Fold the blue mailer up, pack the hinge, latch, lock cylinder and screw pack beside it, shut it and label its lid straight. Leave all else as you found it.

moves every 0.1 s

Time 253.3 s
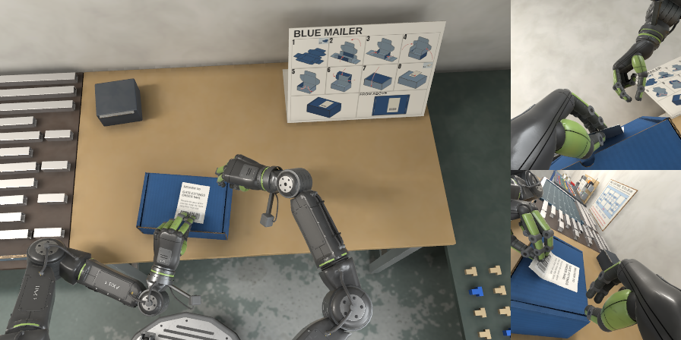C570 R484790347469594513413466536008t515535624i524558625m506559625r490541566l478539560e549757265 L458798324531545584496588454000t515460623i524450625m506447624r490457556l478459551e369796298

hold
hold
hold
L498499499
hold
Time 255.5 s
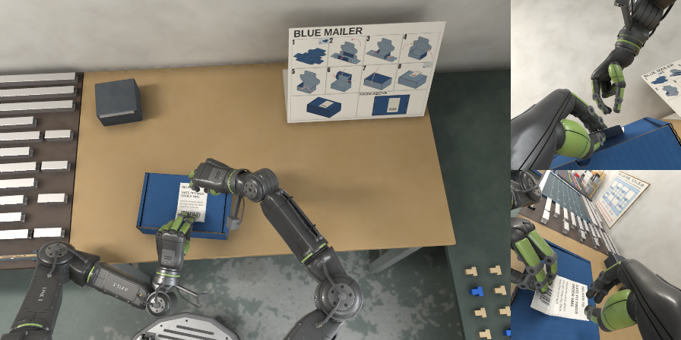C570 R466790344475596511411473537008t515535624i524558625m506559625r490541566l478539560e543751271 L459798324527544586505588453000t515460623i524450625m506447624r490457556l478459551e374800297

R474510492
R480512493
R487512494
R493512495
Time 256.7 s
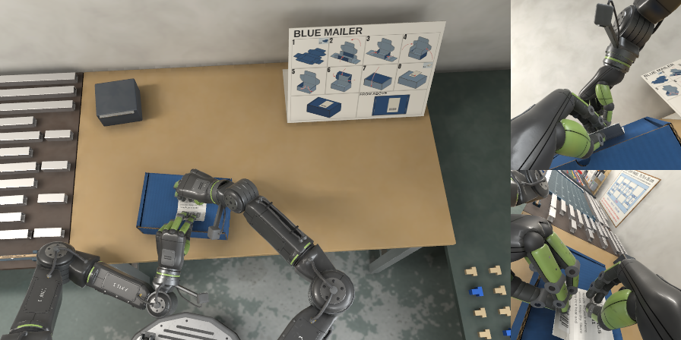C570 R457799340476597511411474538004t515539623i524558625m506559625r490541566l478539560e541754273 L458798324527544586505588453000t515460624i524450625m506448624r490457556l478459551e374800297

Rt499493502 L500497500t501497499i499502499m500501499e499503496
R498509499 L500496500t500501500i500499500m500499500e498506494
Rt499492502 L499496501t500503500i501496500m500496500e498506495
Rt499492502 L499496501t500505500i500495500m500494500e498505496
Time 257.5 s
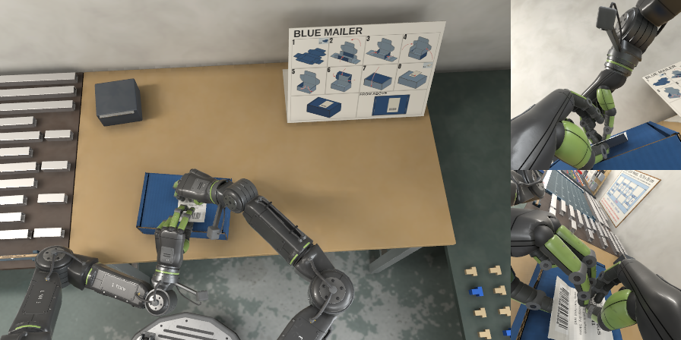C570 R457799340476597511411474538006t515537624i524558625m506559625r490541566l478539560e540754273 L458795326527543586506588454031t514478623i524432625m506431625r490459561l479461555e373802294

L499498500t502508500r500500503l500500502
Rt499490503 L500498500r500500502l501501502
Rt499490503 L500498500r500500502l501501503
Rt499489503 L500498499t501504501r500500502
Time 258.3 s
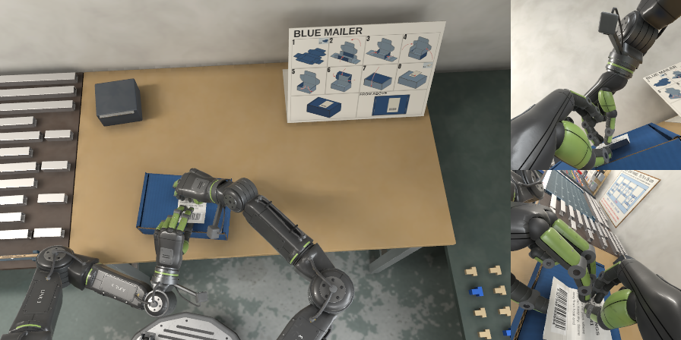C570 R457799341476597511411474538007t518536625i524558625m506559625r490541566l478539560e540754273 L458794324526543586506588454038t515483625i524430626m507430625r490460566l479461559e373802294

Rt495488502 L498497480t502497500e503512491
L499496480t502497499e503512491
Rt491489501 Lt501495499
R501510501500500500500t491489501 L499499499t499496500
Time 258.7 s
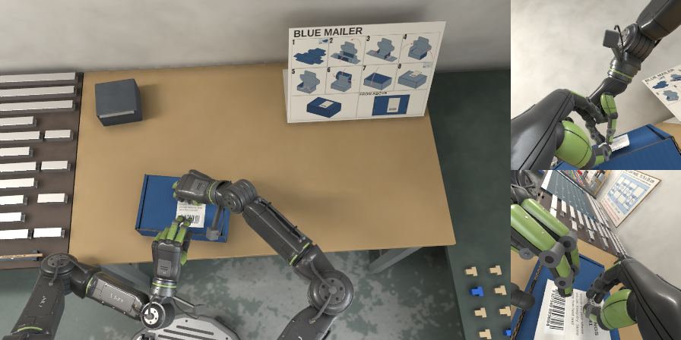C570 R456799340476597511411474538007t518536624i524558625m506559625r490541566l478539560e540754273 L458793317527543586506588454034t516479624i524430626m507430625r490460566l479461559e374807291

hold
R501510501t491489502
hold
Rt490489502
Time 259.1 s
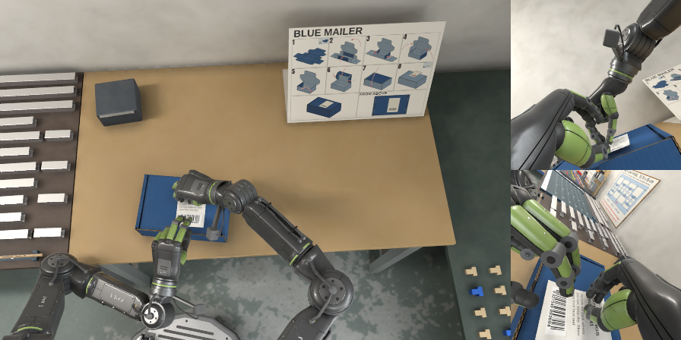C570 R456799339476596510411474538008t517536624i524558625m506559625r490541566l478539560e540754273 L457793318527544586506588453031t515477625i524430626m507430625r490460566l479461559e374806291

L500501501
L500502502
Rt490489501
L500500502
hold
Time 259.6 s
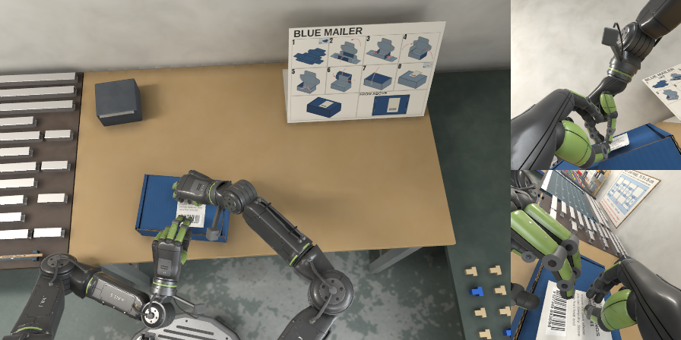C570 R456799339476596510411474538008t516535624i524558625m506559625r490541566l478539560e540754273 L458793318527544586506588453031t515477625i524430626m507430625r490460566l479461559e374807291

Rt489489501 L500500501
R502509506 L493498501e492503497
R503506514 L478492503e477504491
R503504521 L466488507
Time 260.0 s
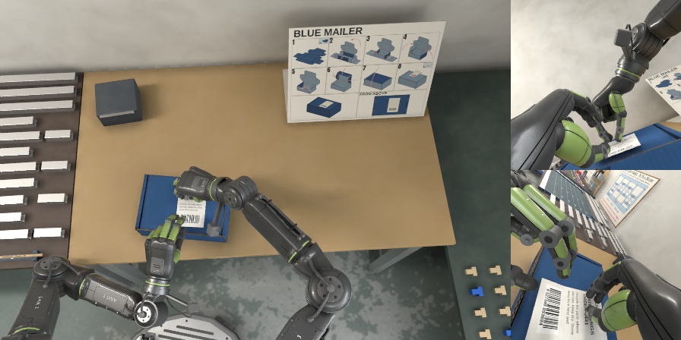C570 R457798343476597510411474538009t513534624i524558625m506559625r490541566l478539560e539754274 L452791319527544586505588453031t515477625i524430626m507430625r490460566l479461559e370808289

R502504522t492489502 L464486510
L466486514
R501506493t495493501e505498497 L468485517
R501507478 L469485519
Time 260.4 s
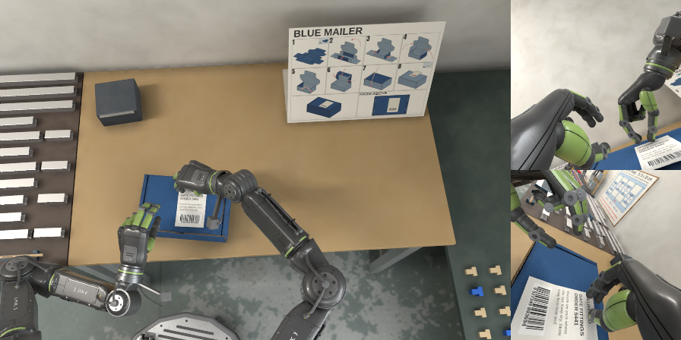C570 R456798345476597511411474538010t505534624i524558625m506559625r490541566l478539560e537754276 L437785326527544586506588453031t515476625i524430626m507430625r490460566l479461559e353801288

R500506471t499493501 L470485519e463474497
R499505470t505492502 L470485518e463472495
R498505472t508493502 L469485518e464472491
R498505476t510494502 L475488515
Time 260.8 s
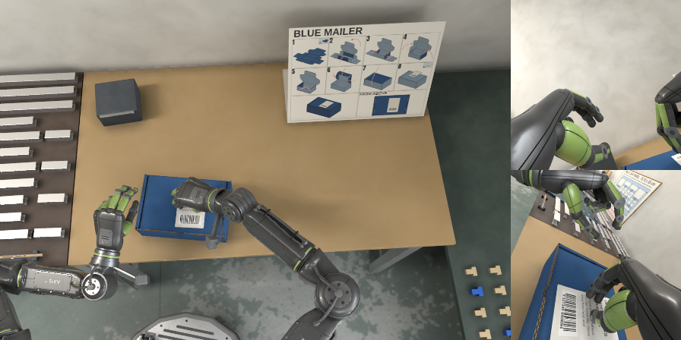C570 R456799334476596512411474538010t505534624i524558625m506559625r490541566l478539560e543752271 L423779334527544586506588453031t515476625i524430626m507430625r490460566l479461559e336789285

R499505478t510495502 L487494507
R499503480t509495502 L497498501
R500500483t510495502
R500495487t509495502
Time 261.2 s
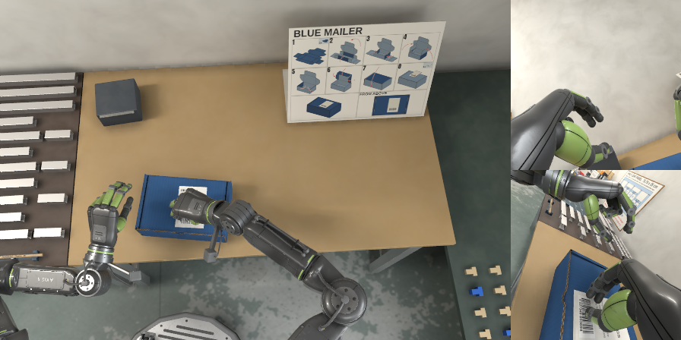C570 R455798327476596511411474538011t515532625i524558625m506559625r490541566l478539560e547750268 L421779335527544586506588453031t515476625i524430626m507430625r490460566l479461559e333787284

R500489493t507496501
R501486498t502501500
R500491499t497505499
R500497499t496505499
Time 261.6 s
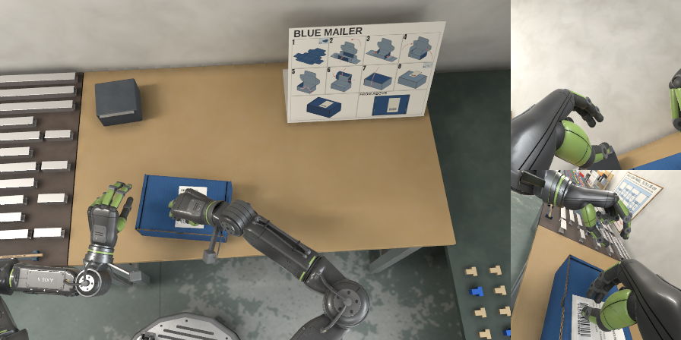C570 R455794326476597510411474538011t517533625i524558625m506559625r490541566l478539560e547748267 L421779335527544586506588453031t515476625i524430626m507430625r490460566l479461559e333787284

hold
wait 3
R501500499 L501498498
hold
R501499499
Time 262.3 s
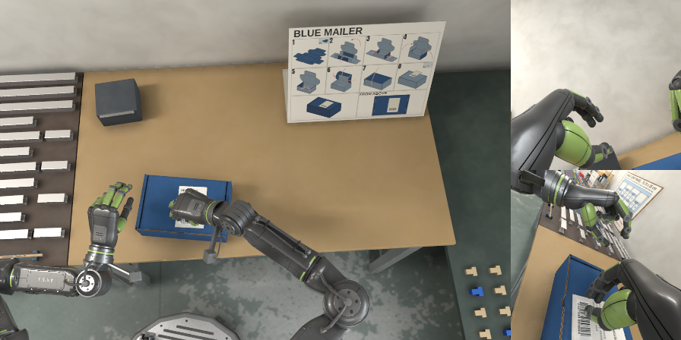C570 R455795326476597510411474538009t515535625i524558625m506559625r490541566l478539560e547748267 L422778335527544586506588453031t515476625i524430626m507430625r490460566l479461559e333787284

hold
hold
R522493494500510500500t500496499i500505500m500504500e515483481 L492497515491507507500t500504500i500496500m500496500
R544486489501520500500t500484499i500517500m500516500e529474461 L483496530482513514500t500514500i500486500m500485500
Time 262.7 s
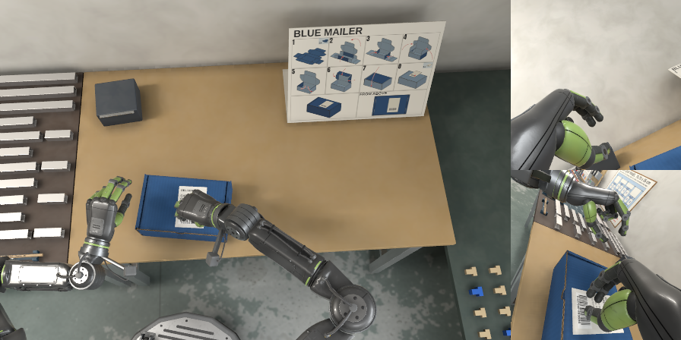C570 R462793325477597513416474547014t515532624i524561625m506561625r490541566l478539560e550745264 L419779340529554579496584445036t515479625i524427626m507427626r490460566l479461559e330783283

R550482486502523501500t500475500i500524500m500524500 L478493526479514515500
R547484487501523501500i500520500m500520500 L479493517479514515500
R544486489500522501500 L479493507481513514500
R542487490500521501500 L479494497482512512500
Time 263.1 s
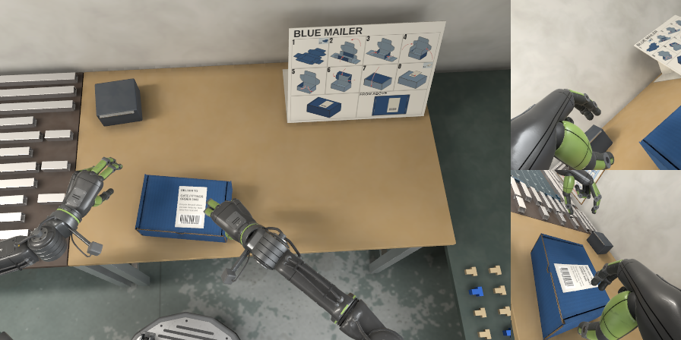C570 R482786320481596522436471572059t515510625i524584625m506584625r490541566l478539560e562739244 L410778345527580553467560427059t515490625i524416626m507415626r490460566l479461559e318763275

R542487490501520501500 L479496488481512512500
R543486489501521500500 L479496480481513513500
R544485489500521500500e511505463 L482496476483513512500
R546484489501522501500e508506463 L490497483490508507500
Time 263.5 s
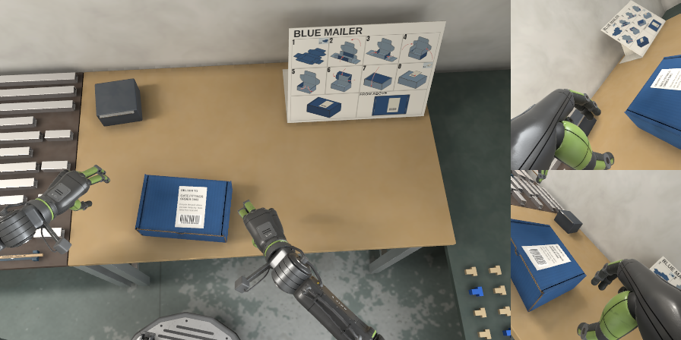C570 R502780316488595528463470588061t515509625i524584625m506584625r490541566l478539560e568741227 L401777336519594527445533423059t515490625i524416626m507415626r490460566l479461559e313755269

R544486489501521501500 L497499494
R526492493500513500500
R508496499 L500500500499500500500
hold
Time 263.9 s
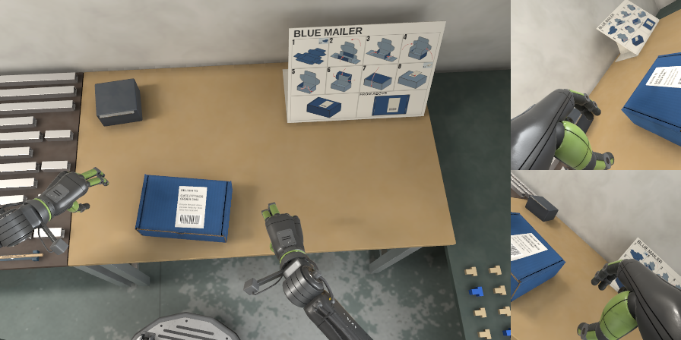C570 R512777313492595531478469592061t515509625i524584625m506584625r490541566l478539560e570744217 L401777336518595525444531423059t515490625i524416626m507415626r490460566l479461559e313754268

R499500500
hold
hold
hold
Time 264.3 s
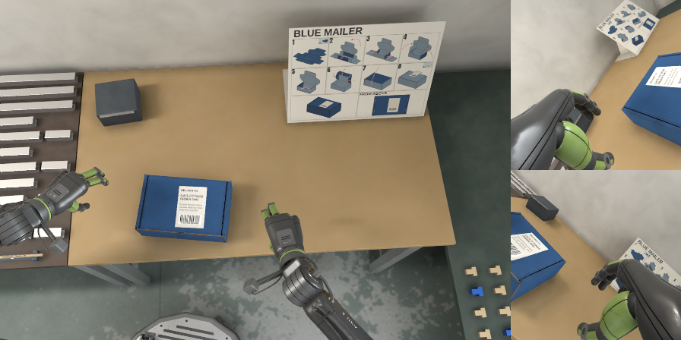C570 R512777313493595530477469592061t515509625i524584625m506584625r490541566l478539560e570744217 L401777336519595525444531423059t515490625i524416626m507415626r490460566l479461559e313754268

hold
hold
hold
hold
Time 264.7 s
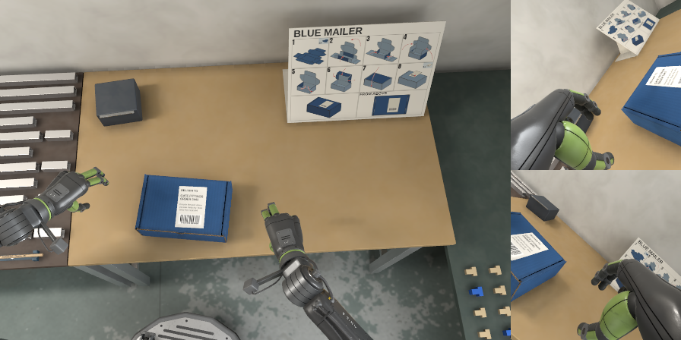C570 R512777313493595530477469592061t515509625i524584625m506584625r490541566l478539560e570744217 L401777336519595525444531423059t515490625i524416626m507415626r490460566l479461559e313754268

done
